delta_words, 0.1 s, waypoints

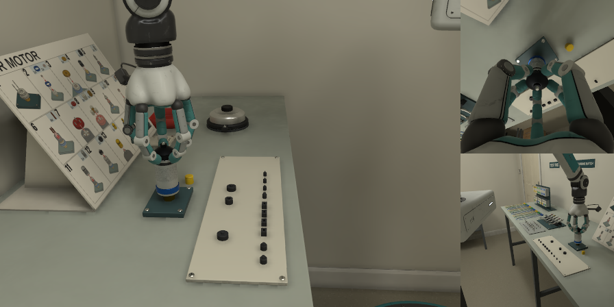R -122 258 627, 0 100 0, 99 0 -12, 33, tips 0 -25 146, 24 -8 146, 14 20 146, -14 19 147, -24 -8 146. Camera 1212, -1 39 92, 100 3 0

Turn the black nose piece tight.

R up 1 away 1 cw 36 close 15t500513494i484505492m491487493r511485491l515504493
